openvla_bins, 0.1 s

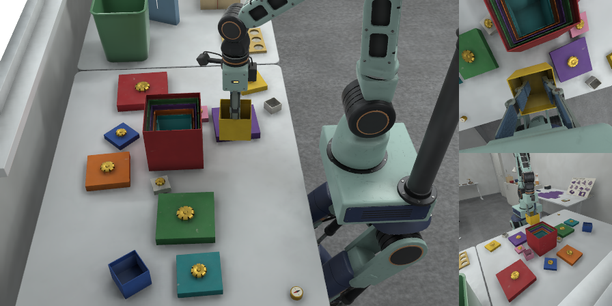R 15 -94 1353, 0 70 71, 3 -71 70, 41. Base. Camera 1857, 0 -70 -71

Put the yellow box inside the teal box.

117 117 120 127 126 127 78 128 128 128
